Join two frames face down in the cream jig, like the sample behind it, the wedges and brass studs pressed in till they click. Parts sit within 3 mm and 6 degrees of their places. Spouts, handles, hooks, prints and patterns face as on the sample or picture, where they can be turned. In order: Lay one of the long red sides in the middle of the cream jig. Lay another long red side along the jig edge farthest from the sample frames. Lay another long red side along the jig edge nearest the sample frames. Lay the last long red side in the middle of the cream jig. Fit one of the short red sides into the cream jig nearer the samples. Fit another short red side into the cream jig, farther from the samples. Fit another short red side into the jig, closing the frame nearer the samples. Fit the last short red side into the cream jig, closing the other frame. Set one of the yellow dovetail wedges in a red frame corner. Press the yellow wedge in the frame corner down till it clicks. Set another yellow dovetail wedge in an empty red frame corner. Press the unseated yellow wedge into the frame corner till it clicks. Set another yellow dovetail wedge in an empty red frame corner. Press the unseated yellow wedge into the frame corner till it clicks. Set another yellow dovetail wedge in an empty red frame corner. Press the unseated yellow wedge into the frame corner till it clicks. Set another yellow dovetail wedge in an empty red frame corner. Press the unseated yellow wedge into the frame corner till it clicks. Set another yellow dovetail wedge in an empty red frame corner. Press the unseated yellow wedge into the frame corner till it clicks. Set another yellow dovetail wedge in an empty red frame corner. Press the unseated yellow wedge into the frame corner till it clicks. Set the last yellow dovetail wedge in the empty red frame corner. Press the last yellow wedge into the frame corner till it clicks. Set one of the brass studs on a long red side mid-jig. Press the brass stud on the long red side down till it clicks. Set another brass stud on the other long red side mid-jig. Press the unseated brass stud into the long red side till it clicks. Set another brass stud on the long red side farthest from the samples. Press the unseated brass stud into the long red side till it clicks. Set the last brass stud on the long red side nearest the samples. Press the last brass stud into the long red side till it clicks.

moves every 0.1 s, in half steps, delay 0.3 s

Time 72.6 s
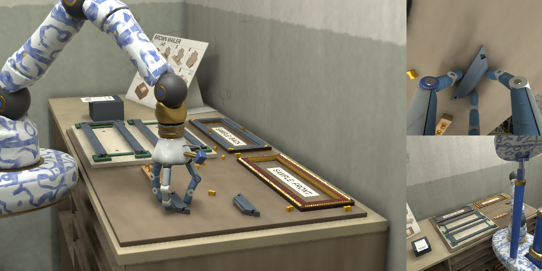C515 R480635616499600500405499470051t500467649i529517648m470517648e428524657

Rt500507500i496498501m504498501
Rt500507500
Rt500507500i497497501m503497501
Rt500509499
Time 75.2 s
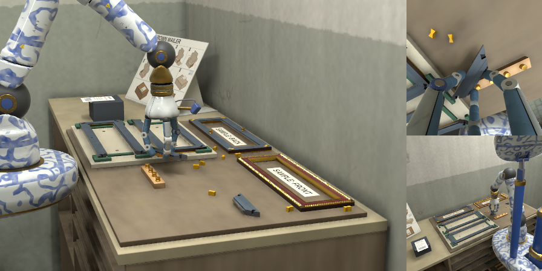C515 R471624690500600499438499422040t500473652i524514652m475514652e408510683

R482500631503468500500
R482500631502470501500
R482500631500470500500
R482500634501470498500
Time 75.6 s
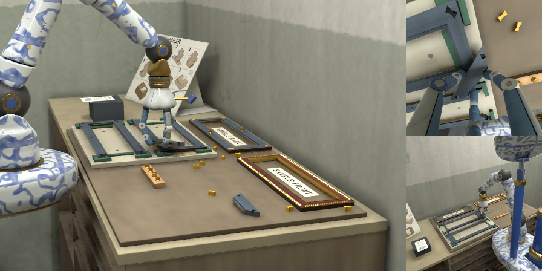C515 R467624719499600499458499409040t500473652i524514652m475514652e409512692

R482500631503470500500e520530551
R482500631502470501500e523536553
R485500631502470501500
R483500632503468500500
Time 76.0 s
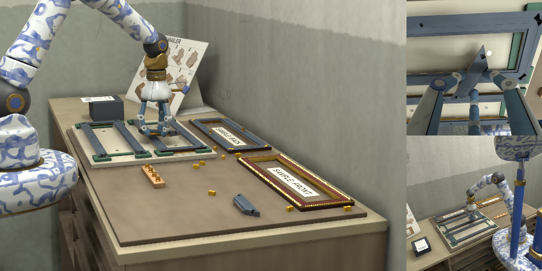C515 R463624748500600499480499402040t500473652i524514652m475514652e413518704

R482498631503468500500
R483498629501470498500
R486500629501470498500
R485502621503472500500
